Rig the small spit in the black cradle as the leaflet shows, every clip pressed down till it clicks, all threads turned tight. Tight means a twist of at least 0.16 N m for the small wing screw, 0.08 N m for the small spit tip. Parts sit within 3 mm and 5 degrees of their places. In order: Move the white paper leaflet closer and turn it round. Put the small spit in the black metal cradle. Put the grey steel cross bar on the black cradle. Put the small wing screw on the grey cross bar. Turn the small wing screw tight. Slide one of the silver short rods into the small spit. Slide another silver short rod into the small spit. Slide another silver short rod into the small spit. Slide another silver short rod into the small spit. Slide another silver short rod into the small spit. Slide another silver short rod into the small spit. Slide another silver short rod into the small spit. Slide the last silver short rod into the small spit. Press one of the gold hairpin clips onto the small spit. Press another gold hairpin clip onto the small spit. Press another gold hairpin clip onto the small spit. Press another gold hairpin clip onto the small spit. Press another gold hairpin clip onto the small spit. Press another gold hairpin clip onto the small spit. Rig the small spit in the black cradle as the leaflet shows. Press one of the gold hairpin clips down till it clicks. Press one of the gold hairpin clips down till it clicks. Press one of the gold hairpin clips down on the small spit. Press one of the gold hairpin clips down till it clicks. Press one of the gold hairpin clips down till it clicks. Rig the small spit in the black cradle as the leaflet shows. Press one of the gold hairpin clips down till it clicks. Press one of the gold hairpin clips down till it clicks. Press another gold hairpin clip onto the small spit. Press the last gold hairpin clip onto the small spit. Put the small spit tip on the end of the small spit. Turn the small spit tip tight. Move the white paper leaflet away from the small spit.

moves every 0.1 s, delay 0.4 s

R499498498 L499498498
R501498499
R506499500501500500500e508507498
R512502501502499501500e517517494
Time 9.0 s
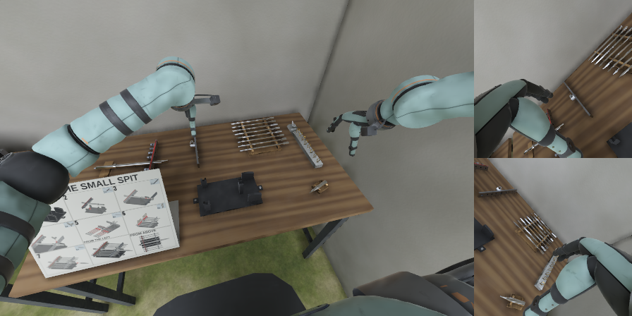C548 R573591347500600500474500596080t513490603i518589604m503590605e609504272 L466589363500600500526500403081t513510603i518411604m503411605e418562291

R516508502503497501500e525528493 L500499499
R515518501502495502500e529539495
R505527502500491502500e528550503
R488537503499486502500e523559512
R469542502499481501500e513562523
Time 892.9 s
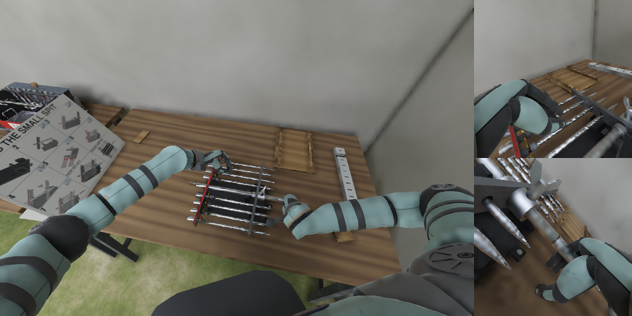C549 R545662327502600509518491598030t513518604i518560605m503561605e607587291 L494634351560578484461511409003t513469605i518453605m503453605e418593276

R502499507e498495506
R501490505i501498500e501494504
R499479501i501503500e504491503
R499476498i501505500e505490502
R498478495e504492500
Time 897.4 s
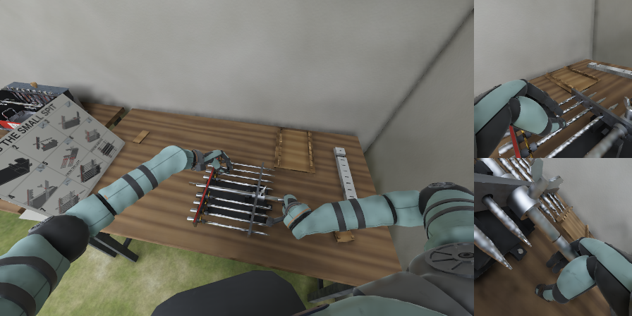C549 R545662326501600508518491598030t513518604i518560605m503561605e607587292 L494634351560578484461511409003t513469605i518453605m503453605e418593275

R499476498i500504500e504488504
R498478496e504491502
R499487496i500502500
R499495498
hold
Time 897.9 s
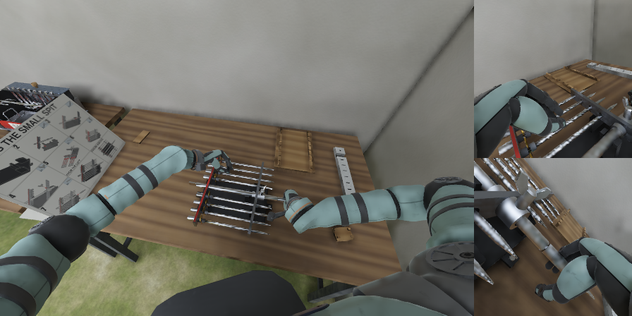C549 R546656329502600509518491598028t513518604i518557605m503561605e608584294 L494634351560578484461511409003t513469605i518453605m503453605e418593276

hold
R498499491
R497500485
R497504488i500498500m500499500
R498507492m500496499
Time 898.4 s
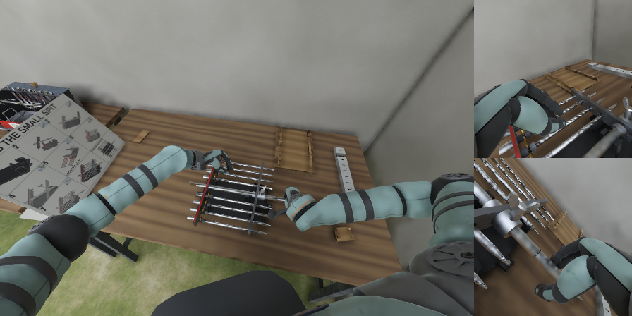C549 R546652328502600509518491598030t513518604i518560605m503561605e609581294 L494634351560578484461511409003t513469605i518453605m503453605e418593276

R499509495i499492500m500495499
R499511496i499490499
R499513497i499489499
R500514498i500487499m500501500
R500512498i500489499e495504502
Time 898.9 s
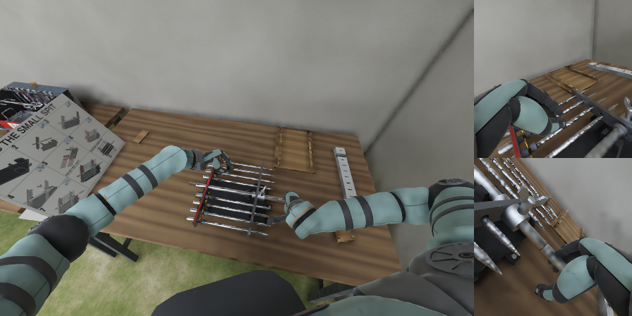C549 R545655324502600509518490598034t513518604i518567605m503562605e609584292 L494634351560578484461511409003t513469605i518453605m503453605e418593275

R499511497i500490499
R499508496i500490499
R499505494
Ri500493500
hold
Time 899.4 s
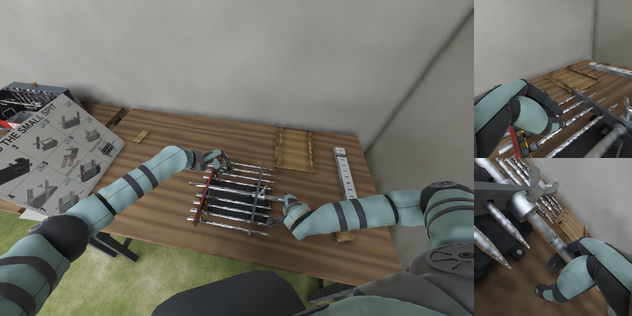C549 R545661326502600509518491598030t513518604i518562605m503561605e607586292 L494634351560578484461511409003t513469605i518453605m503453605e418593275

hold
Ri499494499
hold
hold
R500501500i500495500
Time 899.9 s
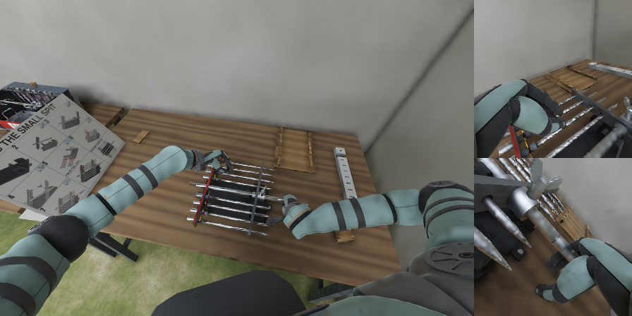C549 R545662326501600508518492598029t513518604i518559605m503561605e607586292 L494634350560578483461511409003t513469605i518453605m503453605e418593275

R502499507
R501489506i500498500
R500479502i500502500
R499477498i500505500
R499479496i500505500e504490502
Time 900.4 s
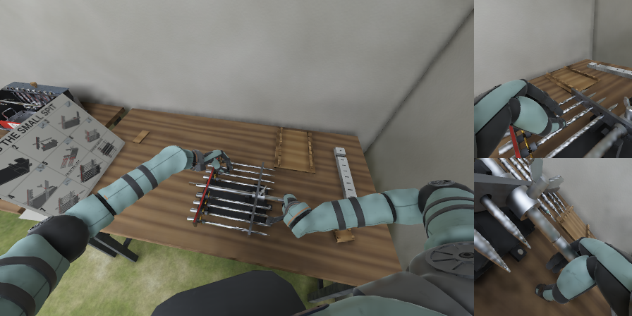C549 R546662327501600508518492598028t513518604i517556605m503561605e607586293 L494634350560578484461511409003t513469605i518453605m503453605e418593275

R499486496
hold
hold
hold
R498499492
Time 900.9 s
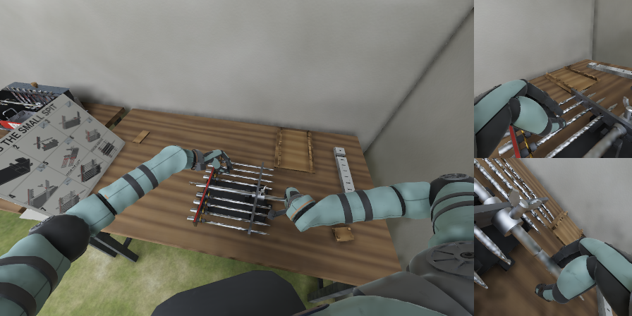C549 R546653328502600509518491598029t513518604i517559605m503561605e609582294 L494634351560578484461511409003t513469605i518453605m503453605e418593276

R497500485
R497503488
R498507492m501495499
R499509495i500491499
R499512496i500490499m500496499
R499513497i500489499m500498500
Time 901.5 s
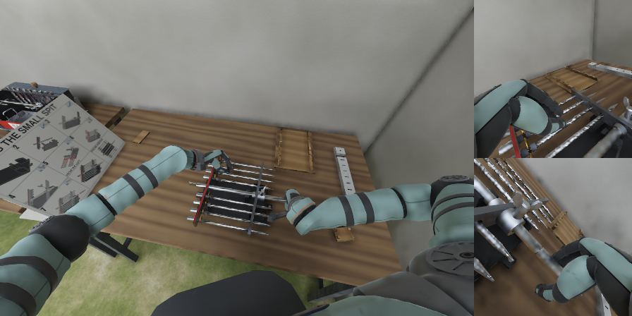C549 R545653325502600509518490598034t513518604i517566606m503565606e609582292 L494634351560578483461511409003t513469605i518453605m503453605e418593276

R499514498i500488499m500500501
R500512498i500489499e495505502
R500512497m500501500e495504502
Ri500490500
R499505494
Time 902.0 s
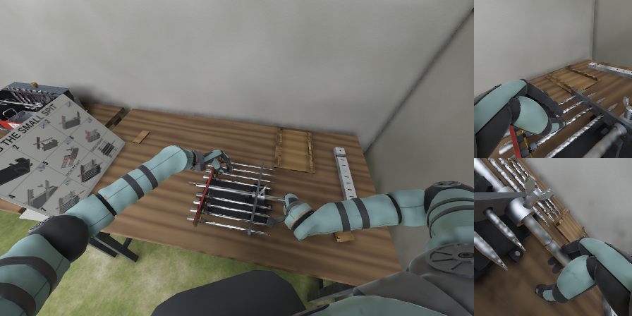C549 R545658325502600509518491598031t513518604i518565605m504559605e608586292 L494634351560578484461511409003t513469605i518453605m503453605e418593276

hold
hold
R499502494i500493499
R500499497
R500495501i500494499
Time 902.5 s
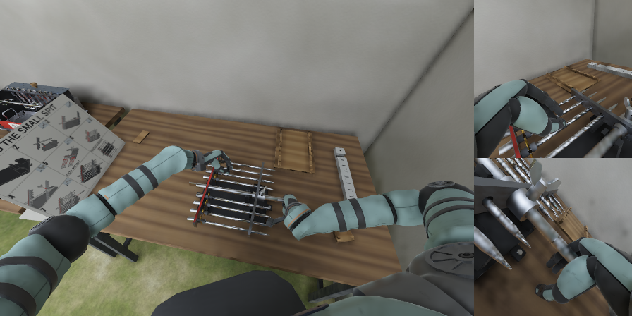C549 R545662326501600509518491598029t513518604i518560605m504560605e607586292 L494634351560578484461511409003t513469605i518453605m503453605e418593275

R501489504501500499500i500496499
R501483505i500499500
R500480504i500504500
R499481502504501498500i500506501
R499484501508501496500i500506500
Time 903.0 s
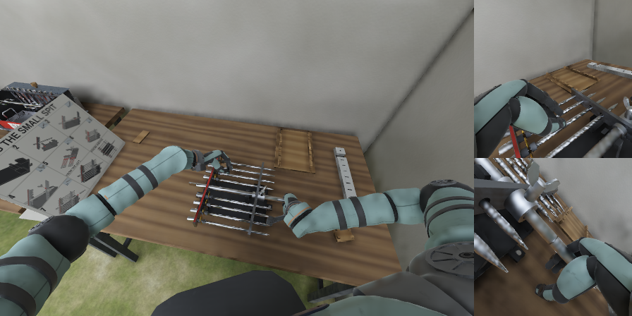C549 R546661327501600508518492598027t513518604i518555605m504560605e607585293 L494634351560578484461511409003t513469605i518453605m503453605e418593276

R498489499514501493500e493514498
R497493498519501491500i500502500e488524495
R497496497517501492500e489524492
R498498497512501495500t500502500i500498500m500497500e492517493
R498499498506500497500t500504500i500496500m500495500
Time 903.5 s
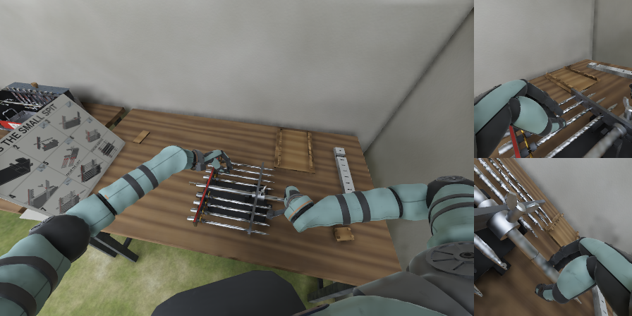C549 R546652330505599515519485597029t513518604i518559605m504560605e608583293 L494634351560578484461511409003t513469605i518453605m503453605e418593276

R499499499502500499500i500496500
Rt500504500i500496500m500495500
Rt499503500i500496500m500495500
Rt499503500i500496500m500495500
Rt500503500i500496500m500495500
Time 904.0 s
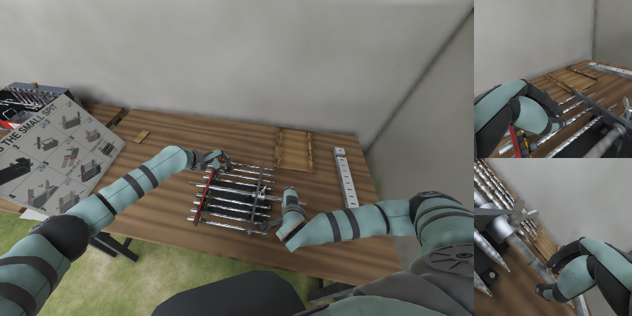C549 R545650330516591538517459590026t513520604i518559605m504558605e604593291 L494634351560578484461511409003t513469605i518453605m503453605e418593276

Rt500503500i500496500m500495500
Rt500504500i500496500m499500500
Rt500499500i500496500m500500499
Rt500504499i500497499m500496498
Rt502516494i499490496m501492497
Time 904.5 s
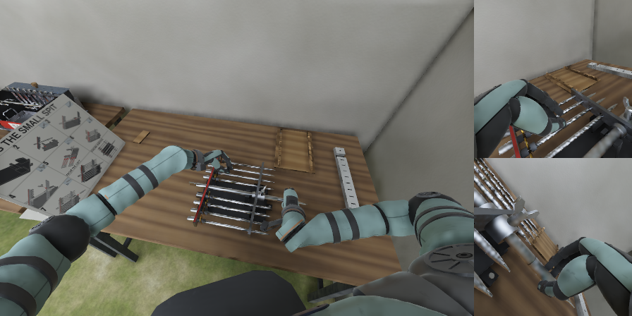C549 R545650330516591539517459590015t513524604i518553605m504551605e604593290 L494634351560578484461511409003t513469605i518453605m503453605e418593276

Rt503528488i499483492m501488495
Rt504530486i499481491m500488495
hold
hold
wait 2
R501498499497500500500
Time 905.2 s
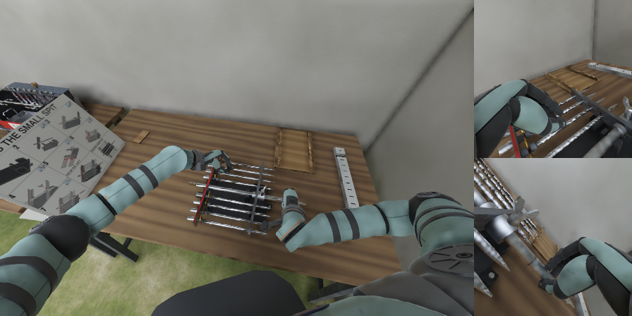C549 R545650330516591539517459590009t513527604i516549605m503550605e604593290 L494634351560578484461511409003t513469605i518453605m503453605e418593276

R501498500494500501500
R501498501489501502500
R501498501484501503500
R501498501483500504500e504479512
R501498501482500504500t503529486m502489495
